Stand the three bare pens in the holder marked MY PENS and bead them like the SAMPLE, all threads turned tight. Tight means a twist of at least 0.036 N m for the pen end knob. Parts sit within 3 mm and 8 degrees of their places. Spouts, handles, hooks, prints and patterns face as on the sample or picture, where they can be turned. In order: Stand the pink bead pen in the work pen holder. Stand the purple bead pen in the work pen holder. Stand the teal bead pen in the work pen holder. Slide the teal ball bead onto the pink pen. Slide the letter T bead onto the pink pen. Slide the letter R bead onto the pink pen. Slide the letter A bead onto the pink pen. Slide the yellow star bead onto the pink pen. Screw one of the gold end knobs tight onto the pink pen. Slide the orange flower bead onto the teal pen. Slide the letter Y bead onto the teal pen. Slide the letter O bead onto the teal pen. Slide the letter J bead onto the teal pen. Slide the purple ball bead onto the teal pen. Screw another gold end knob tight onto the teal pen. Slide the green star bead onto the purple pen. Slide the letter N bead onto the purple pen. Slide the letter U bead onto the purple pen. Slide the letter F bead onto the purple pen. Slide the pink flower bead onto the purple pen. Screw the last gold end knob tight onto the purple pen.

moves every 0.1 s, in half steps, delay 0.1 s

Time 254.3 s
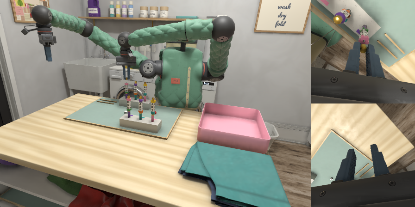C521 R361547514500600500441500581028e375507639 L458574535500600500402500481012e580500504

L503508497
L502520495
L502520496
L502510501
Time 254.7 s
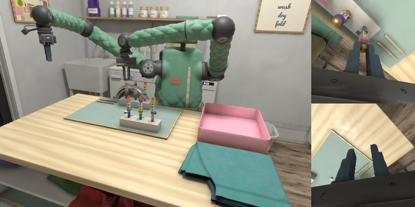C521 R361547514500600500441500581028e375507639 L459577534500600500402500481012e579501503

hold
hold
hold
hold
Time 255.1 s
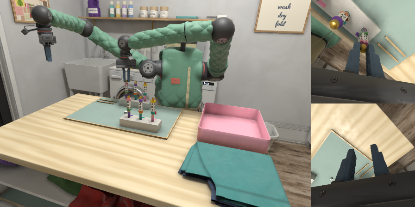C521 R361547514500600500441500581028e375507639 L459578534500600500402500481012e579501503

L503502503
L503506503500508500500
L501506503500546500500
L502502501500586500500
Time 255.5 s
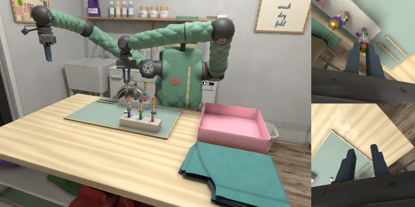C521 R361547514500600500441500581028e375507639 L459578535500600500400500493012e579503501

L502502501500610500500
L502502501500616500500
L500502500500616500500
L499502502500616500500
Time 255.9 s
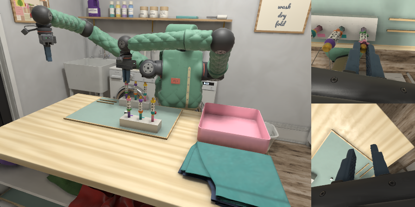C521 R361547514500600500441500581028e375507639 L458578534500600500424500565012e578516495

L501502503500618500500
L502502501500620500500
L503502499500618500500
L502500501500614500500
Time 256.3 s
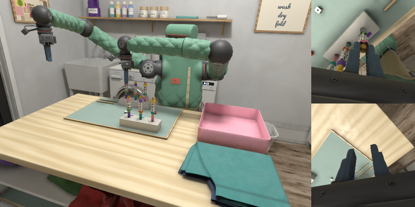C521 R361547514500600500441500581028e375507639 L458579534500600500496500600012e576528490

L504502502500616500500
L502502501500618500500
L502502501500616500500
L501500503500614500500
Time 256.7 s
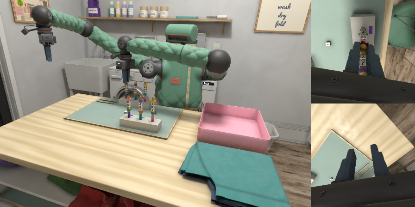C521 R361547514500600500441500581028e375507639 L458579534500600500570500571012e574538487

L503502503500616500500
L502502501500618500500
L502500501500616500500
L502500501500618500500
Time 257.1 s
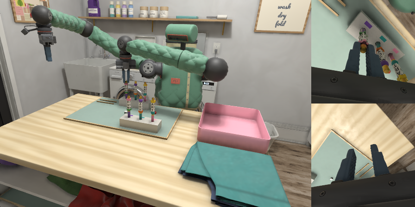C521 R361547514500600500441500581028e375507639 L458579534500600501600500498012e572547486

L501500503500618500500
L503500503500616500500
L503500503499618502500
L502500501499614502500
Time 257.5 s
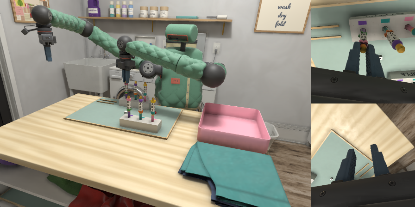C521 R361547514500600500441500581028e375507639 L458579534500600500567500425012e570554485

L502500501500614500500e497490503
L502500501498608499500e498478504
L504500502498574499500
hold
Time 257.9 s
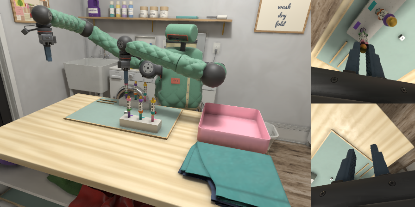C521 R361547514500600500441500581028e375506639 L458579534500600500503500400012e570552485

L502500501500506500500
hold
hold
L503500503500498500510
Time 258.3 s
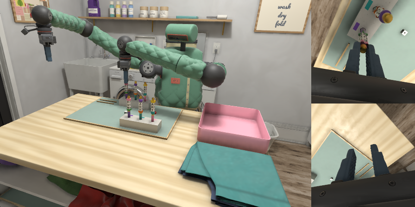C521 R361547514500600500441500581028e375506639 L458579534500600500500500400012e570552485

L503500503500498500509
hold
hold
L504496502500496500500
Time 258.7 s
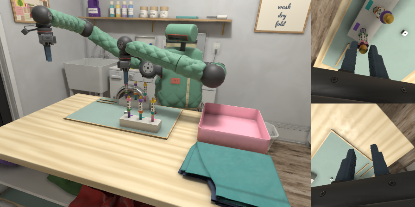C521 R361547514500600500441500581028e375506639 L458579534500600500501500400021e570552485

L504496502500460500500
L503496503499416502500
L501496503499390502500
L501498503500386500500
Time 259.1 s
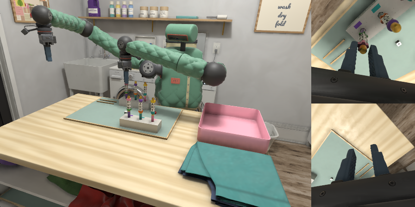C521 R361547514500600500441500581028e375506639 L458579534500600500546500411021e572548485

L502498501500382500500
L504496502500382500500
L504496502500386500500e505462509
L504496502500384500500
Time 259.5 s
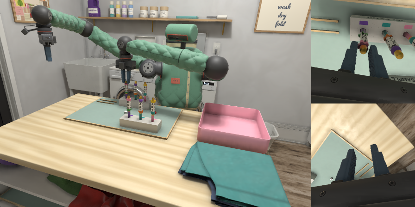C521 R361547514500600500441500581028e375506639 L458579534500600500597500474021e574540487

L502496501500384500500
L501496503500384500500
L501496503499384502500
L503498503499384502500
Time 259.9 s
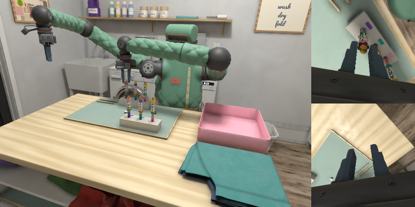C521 R361547514500600500441500581028e375507639 L458579534500600500584500553021e576531489

L504496502499386502500
L502496501500386500500e500450520
L502496501500386500500
L501498503500384500500
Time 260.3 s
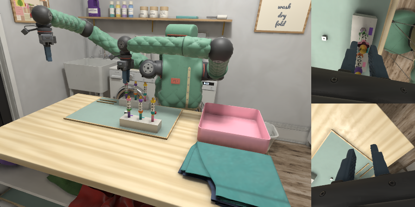C521 R361547514500600500441500581028e375507639 L458579534500600500520500598021e577520493

L503498503500384500500
L504496502500382500500
L502496501499386502500
L502496501499386502500e492440538
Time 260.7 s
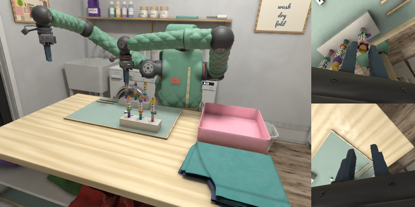C521 R361547514500600500441500581028e375507639 L458579534500600500442500582021e579508499

L503496503500384500500
L503496503500384500500
L501496503500384500500
L502496501500384500500
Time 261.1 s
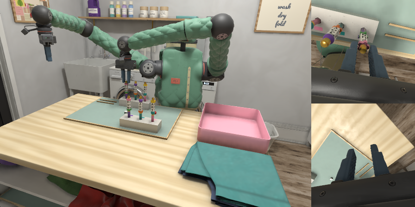C521 R361547514500600500441500581028e375507639 L458579534500600500401500514021e579494508

L502496501500382500500
L504498502500390500500
L504496502500426500500
L502496501500468500500
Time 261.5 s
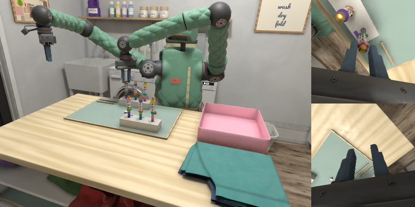C521 R361547514500600500441500581028e375507639 L458579534500600500417500445021e577482519

L502498501
hold
hold
hold
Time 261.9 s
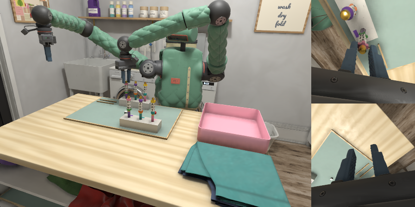C521 R361547514500600500441500581028e375507639 L458579534500600500418501443021e577482520

L502496505
L502496505
hold
hold
